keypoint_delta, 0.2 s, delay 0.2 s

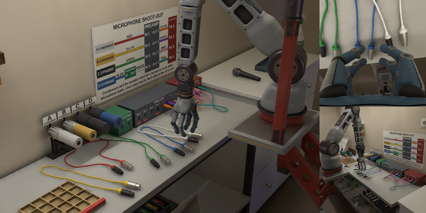R 101 785 1513, 0 100 0, 71 0 71, 31, tips 18 -24 147, 18 23 147, -18 23 147, -18 -23 146. Base. Camera 866, 0 41 91, 100 0 0

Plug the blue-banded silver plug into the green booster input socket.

R501512499501500504497500495t500504499i500495499m500496499r500505499
